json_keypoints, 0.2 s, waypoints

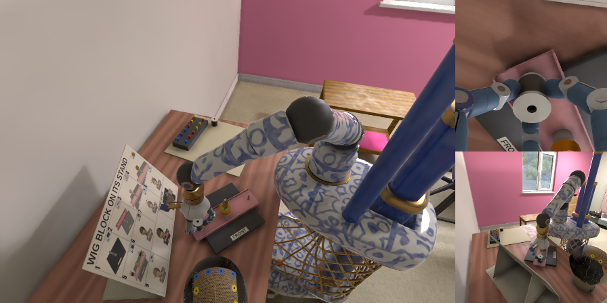R 348 400 60, -1 0 -100, 21 -98 0, 27, tips 0 -21 146, 19 11 146, -20 11 146. Base. Camera 51 697 823, 37 -59 -71, -84 -55 2
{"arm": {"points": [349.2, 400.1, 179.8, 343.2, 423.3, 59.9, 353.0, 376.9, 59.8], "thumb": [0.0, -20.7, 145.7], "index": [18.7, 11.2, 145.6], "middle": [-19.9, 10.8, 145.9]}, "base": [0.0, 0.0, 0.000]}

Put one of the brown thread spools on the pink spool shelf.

{"arm": {"points": [347.8, 401.6, 171.5, 343.8, 416.8, 51.4, 350.5, 384.9, 51.6], "thumb": [0.0, -9.7, 141.3], "index": [4.2, 3.7, 138.6], "middle": [-4.4, 1.2, 138.5]}, "base": [0.7, -0.5, 0.000]}
